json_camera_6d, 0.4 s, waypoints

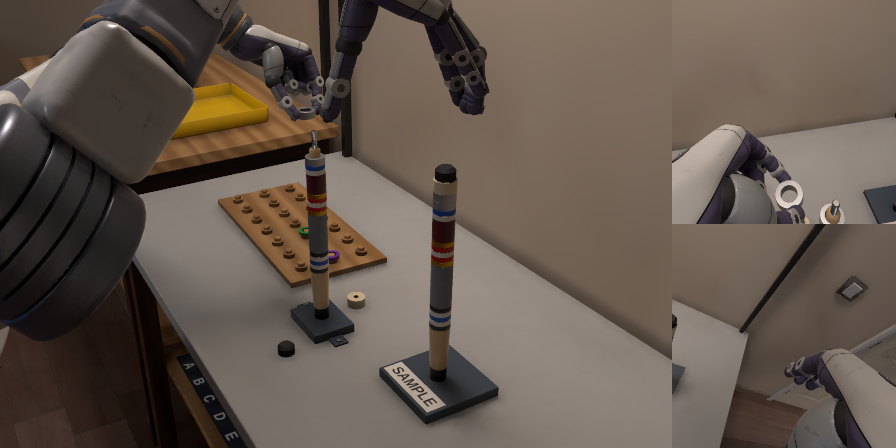R 54 -107 660, 3 90 44, 98 -11 16, 96, tips 15 -12 123, 21 106 124, 4 106 125, -13 107 122, -28 104 102. L -46 -168 1116, 34 94 2, -79 29 -55, 12, tips 15 -28 124, 15 -65 125, 7 -45 63, -10 -43 55, -22 -42 51. Base. Camera 1424, -3 -90 -44
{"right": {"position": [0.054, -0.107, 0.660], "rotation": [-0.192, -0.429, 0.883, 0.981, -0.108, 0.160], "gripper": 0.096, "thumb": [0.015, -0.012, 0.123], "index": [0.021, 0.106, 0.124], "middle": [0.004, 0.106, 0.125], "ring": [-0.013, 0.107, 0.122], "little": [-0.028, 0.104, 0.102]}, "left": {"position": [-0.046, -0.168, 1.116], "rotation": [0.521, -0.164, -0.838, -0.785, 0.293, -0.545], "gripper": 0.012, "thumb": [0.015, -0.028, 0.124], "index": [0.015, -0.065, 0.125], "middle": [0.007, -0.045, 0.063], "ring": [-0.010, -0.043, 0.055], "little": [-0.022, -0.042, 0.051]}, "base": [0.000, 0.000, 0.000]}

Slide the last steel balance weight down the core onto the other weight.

{"right": {"position": [0.053, -0.106, 0.660], "rotation": [-0.192, -0.430, 0.882, 0.981, -0.108, 0.160], "gripper": 0.096, "thumb": [0.015, -0.012, 0.123], "index": [0.021, 0.106, 0.124], "middle": [0.004, 0.106, 0.125], "ring": [-0.013, 0.107, 0.122], "little": [-0.028, 0.104, 0.102]}, "left": {"position": [-0.033, -0.147, 1.077], "rotation": [0.520, -0.164, -0.838, -0.786, 0.292, -0.545], "gripper": 0.000, "thumb": [0.017, -0.042, 0.120], "index": [0.017, -0.051, 0.121], "middle": [0.007, -0.045, 0.063], "ring": [-0.011, -0.043, 0.055], "little": [-0.022, -0.042, 0.050]}, "base": [0.000, 0.000, 0.000]}
